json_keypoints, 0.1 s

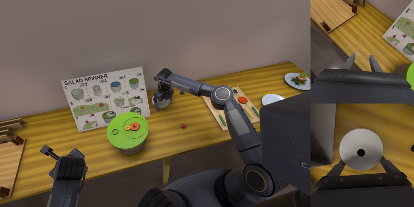R 633 5 36, 0 0 -100, 34 -94 0, 108. L 327 516 185, 49 41 -76, 64 -77 0, 45. Base. Camera -1 212 840, 62 -15 -77, -26 -97 -2
{"right": {"points": [632.9, 4.4, 155.6, 610.9, 64.6, 35.7, 654.8, -55.6, 35.5]}, "left": {"points": [267.3, 466.5, 277.2, 347.5, 491.4, 185.5, 305.8, 541.1, 185.5]}, "base": [0.0, 0.0, 0.000]}

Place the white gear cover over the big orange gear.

{"right": {"points": [630.2, 5.2, 169.7, 606.8, 63.8, 49.8, 653.1, -53.3, 49.6]}}
